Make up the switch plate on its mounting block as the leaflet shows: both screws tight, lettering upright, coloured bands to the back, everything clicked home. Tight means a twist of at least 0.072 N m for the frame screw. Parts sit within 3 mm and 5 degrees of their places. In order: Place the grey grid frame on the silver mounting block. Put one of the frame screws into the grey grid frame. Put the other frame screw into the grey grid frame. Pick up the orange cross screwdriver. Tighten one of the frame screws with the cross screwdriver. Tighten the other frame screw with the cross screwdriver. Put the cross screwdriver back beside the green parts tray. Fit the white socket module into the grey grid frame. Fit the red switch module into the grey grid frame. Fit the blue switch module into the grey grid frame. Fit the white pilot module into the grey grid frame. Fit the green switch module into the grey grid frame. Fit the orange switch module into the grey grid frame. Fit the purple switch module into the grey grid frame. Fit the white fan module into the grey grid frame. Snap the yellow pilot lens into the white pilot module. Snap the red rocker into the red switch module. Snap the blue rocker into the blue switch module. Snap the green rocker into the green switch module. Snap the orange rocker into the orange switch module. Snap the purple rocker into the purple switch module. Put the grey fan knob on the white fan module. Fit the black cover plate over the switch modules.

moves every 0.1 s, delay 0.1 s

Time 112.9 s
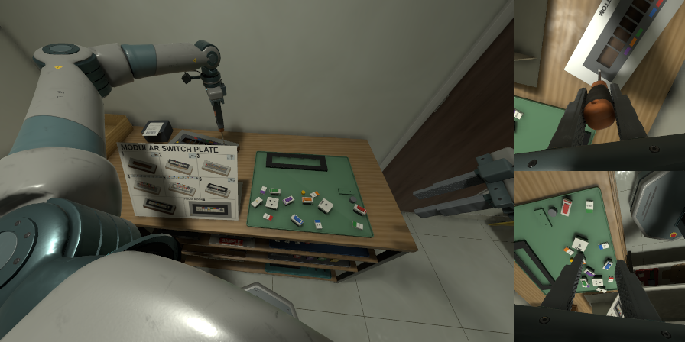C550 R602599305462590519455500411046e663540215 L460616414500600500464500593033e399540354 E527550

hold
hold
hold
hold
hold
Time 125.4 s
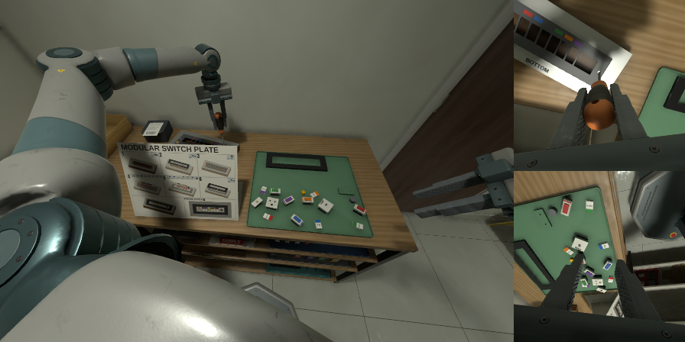C550 R602599305462590519455500411046e663540215 L460619414501600500590499543033e398542354 E527550

L499498498500419501500
L499499498500420500500
L499499498500420500500e504497502
L500500499500422500500
L500502499500439500500
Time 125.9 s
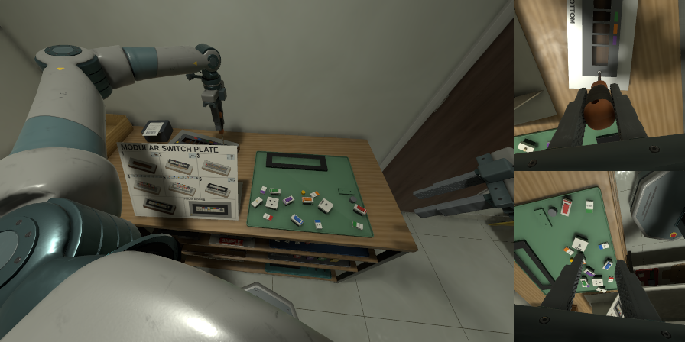C550 R602599305462590519455500411046e663540215 L460619414500600500495500600033e399540355 E527550

L500506499500462500500
L500507499
hold
hold
L499502499
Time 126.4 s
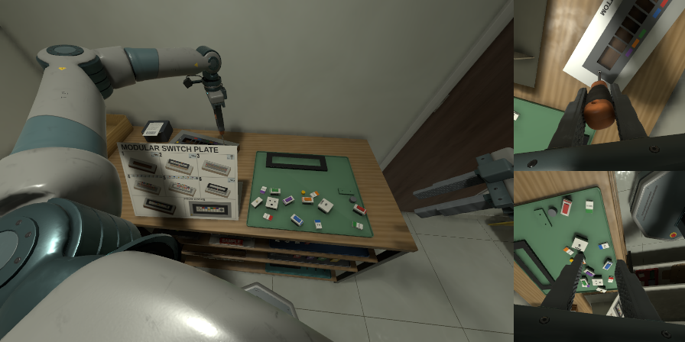C550 R602599306462590519455500411046e663540215 L460620414500600500463500593033e399541355 E527550

hold
hold
L499502499500524501500
L499502499501548500500
L499502499501568500500e501503501
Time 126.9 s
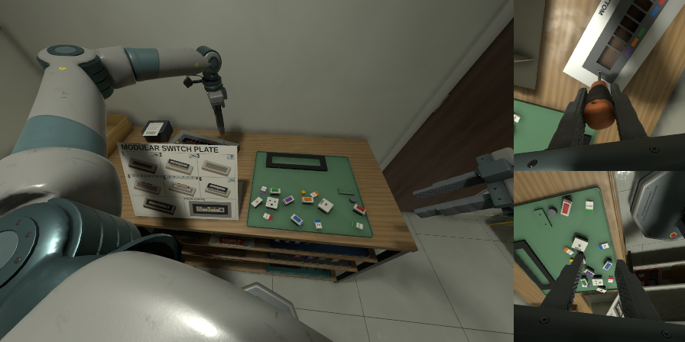C550 R602599306462590519455500411046e663540215 L460620414500600500471500596033e399541355 E527550

L498502499501576500500
L499502500500580500500
L499502500500581500500e502503501
L499502500500581500500
L499502499501581500500
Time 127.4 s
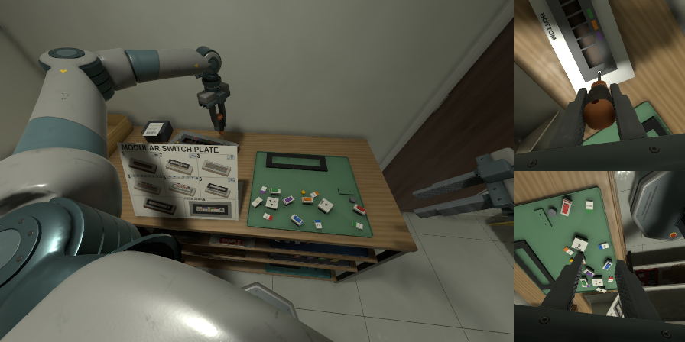C550 R602599306462590519455500411046e663540215 L460620414500600500565500576033e399542355 E527550

L499503499501581500500e500502500
L499503499501582500500
L499503499501582500500
L500503499501581500500
L500503499500581500500
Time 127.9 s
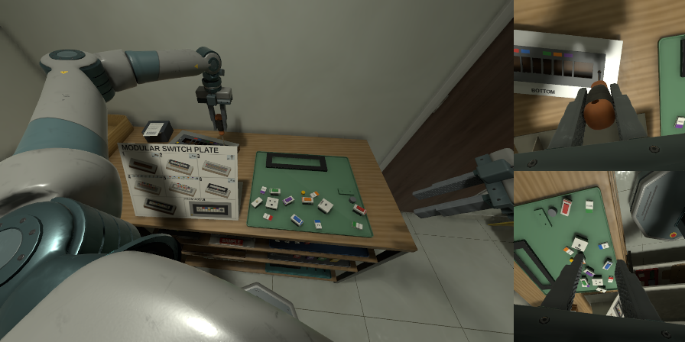C550 R602599306462590519455500411046e663540215 L460621414500600500598500479033e399543355 E527550

L500503499500581500500e502504501
L499503499500582500500
L499503499500582500500
L499503499500582500500e501502500
L499503499500581500500
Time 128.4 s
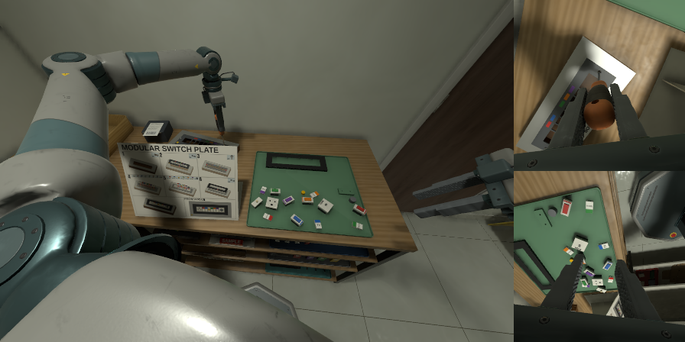C550 R602599306462590519455500411046e663540215 L460620414500600500529500404033e399544355 E527550

L499503498500581500500
L499503498500581500500
L499503498500581500500e503502502
L499503499500581500500
L499502499500579500500
